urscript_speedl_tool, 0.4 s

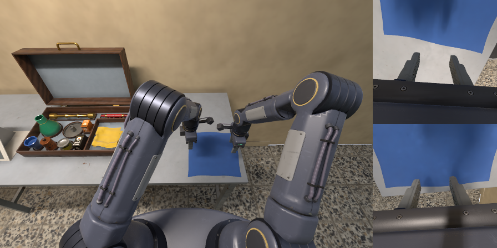R 229 723 432, -1 100 0, 1 0 100, 50. L 15 695 437, -1 100 0, 10 0 -100, 51. Base. Head 0 52. Camera 800, 0 79 62, 100 0 0

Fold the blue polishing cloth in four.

speedl(in_tool([0.000, 0.000, 0.012, 0.00, 0.00, 0.00]), a=5) # right
rq_move(140) # right
speedl(in_tool([0.072, 0.017, 0.064, 0.01, 0.00, 0.21]), a=5) # left
rq_move(137) # left
set_base([0.000, 0.000, 0.000])
set_head([0.00, 0.00])
